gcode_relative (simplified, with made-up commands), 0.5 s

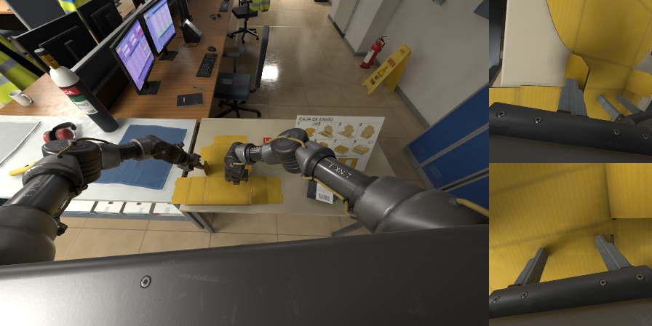R 522 1 16, 21 -2 -98, -8 -100 0, 80. L 590 185 63, 18 -44 -88, -7 -90 44, 0. Base. Head -4 57. Camera 116 -5 812, 54 -4 -84, -8 -100 0

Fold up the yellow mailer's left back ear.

T1 G91 G1 X0.0 Y0.0 Z0.0 A0.0 B0.0 C0.0 S80.5
T2 G91 G1 X-3.8 Y-44.4 Z-40.9 A-5.1 B0.3 C0.0 S0.0
M100 (base) 0.1 0.0 0.0
